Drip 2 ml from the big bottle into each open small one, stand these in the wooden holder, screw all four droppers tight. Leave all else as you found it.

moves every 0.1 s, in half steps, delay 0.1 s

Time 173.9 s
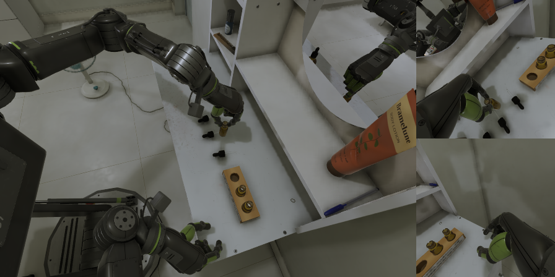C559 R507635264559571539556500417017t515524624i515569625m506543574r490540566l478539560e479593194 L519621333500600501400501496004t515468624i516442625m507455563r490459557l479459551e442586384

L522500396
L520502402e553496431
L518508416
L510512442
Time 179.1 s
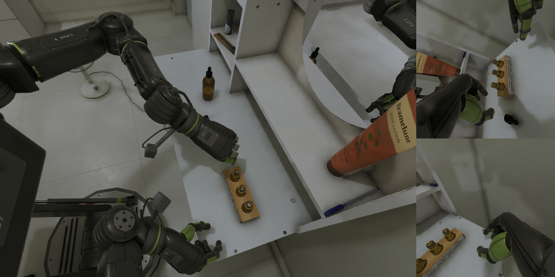C559 R507635263558571540556500417017t515524624i515569625m506543574r490540566l478539560e479593194 L516625317547585524434516574019t515477624i515429625m507457574r490460566l479461560e437585389

L477502525523548482500
L477504525523548482500
L479508524523544482500
L484514522521540482500
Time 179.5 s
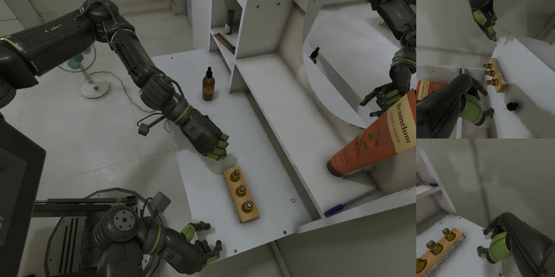C559 R507635263558571540556500417017t515524624i515569625m506543574r490540566l478539560e479593194 L512625321564574519462509592019t515477624i515429625m507457574r490460566l479461560e429581395

L501536516513526489500
L518556511505512496500
L520556504
L516540503
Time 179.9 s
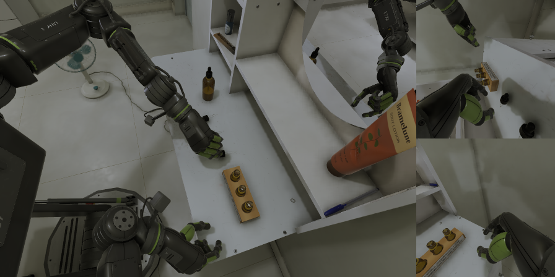C559 R507635264559571539556500417017t515524624i515569625m506543574r490540566l478539560e479593194 L513635325574566512483501599019t515477624i515429625m507457574r490460566l479461560e426583396

L506520500
L500504500502500499500
L497498499
hold
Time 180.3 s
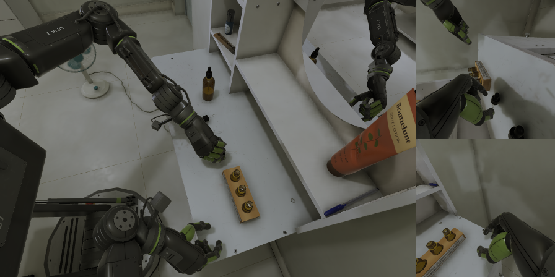C559 R507635264558571539556500417017t515524624i515569625m506543574r490540566l478539560e479593194 L515639326574566513483500599019t515477624i515429625m507457574r490460566l479461560e427584396

hold
hold
L499498498
hold
